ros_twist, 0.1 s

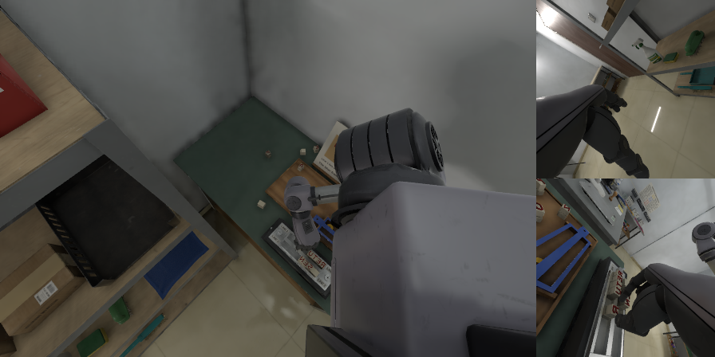R 64 -212 878, 16 31 -94, -64 75 14, 10, tips 14 29 124, 22 65 125, 5 44 67, -12 42 59, -27 39 54. L 276 281 933, -1 34 -94, -92 -37 -12, 96, tips 15 12 123, 26 -105 124, 5 -106 125, -16 -106 122, -40 -102 103. Base. Head -83 66. Camera 167 -59 1751, 5 -40 -91, -99 -12 0

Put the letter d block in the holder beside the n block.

right_twist: {linear: {x: 0.000, y: 0.007, z: 0.057}, angular: {x: 0.00, y: 0.00, z: 0.00}}
right_gripper: {position: 0.016}
right_thumb: {thumb_x: 0.000, thumb_y: 0.000, thumb_z: 0.000}
right_index: {index_x: 0.000, index_y: 0.000, index_z: 0.000}
right_middle: {middle_x: 0.000, middle_y: -0.005, middle_z: 0.027}
right_ring: {ring_x: 0.000, ring_y: 0.000, ring_z: 0.000}
right_little: {little_x: 0.002, little_y: -0.006, little_z: 0.009}
left_twist: {linear: {x: 0.000, y: 0.000, z: 0.000}, angular: {x: 0.00, y: 0.00, z: 0.00}}
left_gripper: {position: 0.096}
left_thumb: {thumb_x: 0.000, thumb_y: 0.000, thumb_z: 0.000}
left_index: {index_x: 0.000, index_y: 0.000, index_z: 0.000}
left_middle: {middle_x: 0.000, middle_y: 0.000, middle_z: 0.000}
left_ring: {ring_x: 0.000, ring_y: 0.000, ring_z: 0.000}
left_little: {little_x: 0.000, little_y: 0.000, little_z: 0.000}
cmd_vel: {linear: {x: 0.000, y: 0.000}, angular: {z: 0.00}}
head: {pan: 0.00, tilt: 0.00}
